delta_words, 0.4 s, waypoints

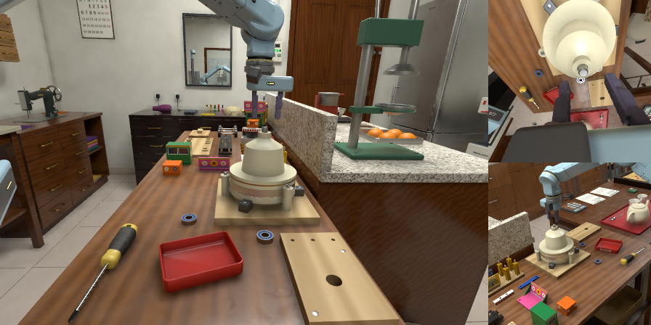R 33 76 627, -1 100 -1, 100 1 5, 44. Base. Camera 312, 1 31 95, 100 -2 0

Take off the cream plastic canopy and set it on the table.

R right 2 down 41 away 1 tipaway 0 B500500500
